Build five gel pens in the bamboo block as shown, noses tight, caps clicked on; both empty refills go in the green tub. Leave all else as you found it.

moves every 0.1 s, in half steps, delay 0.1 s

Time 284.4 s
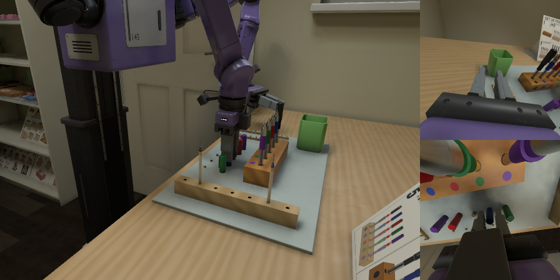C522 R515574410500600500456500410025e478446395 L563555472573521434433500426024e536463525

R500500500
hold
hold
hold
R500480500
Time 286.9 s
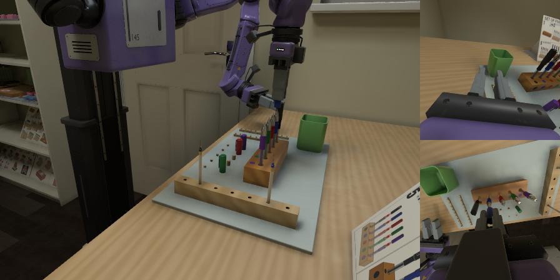C522 R545536418500600500456500410015e475441397 L563555472573521434433500426024e536463526

R500502503
R502506504
R503510502
R502514501
R500514500
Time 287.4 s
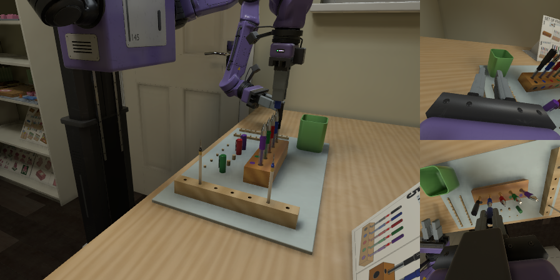C522 R545537418500600500456500410015e475441397 L563555472573520434433500426024e536463526

R498514499
R498512499
R498514499
R500514500
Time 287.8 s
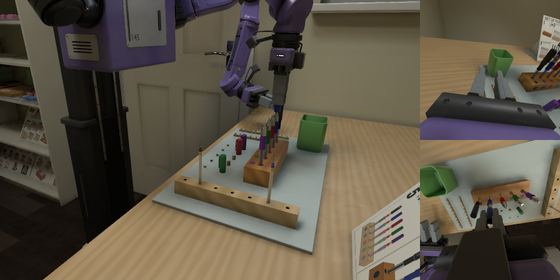C522 R545539418500600500456500410015e476442397 L563555472573520434433500426024e536463526

R500514500
R500514500
R500514500
R500514500
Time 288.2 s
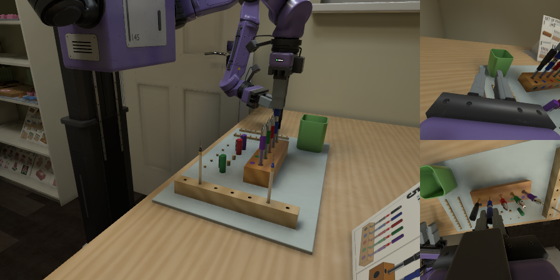C522 R545542418500600500456500410015e477443397 L563555472573521434433500426024e536463526

R500512500
R500512500
R500514500
R500514500
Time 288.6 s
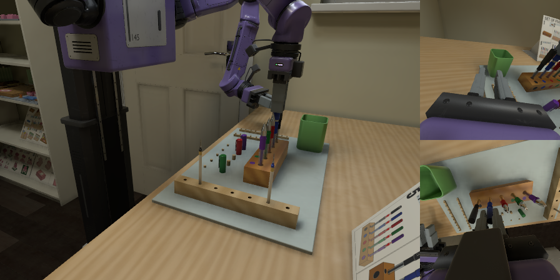C522 R545544418500600500456500410015e478444398 L563555472573521434433500426024e536463526

R500514500
R500514500
R500514500
R497516500
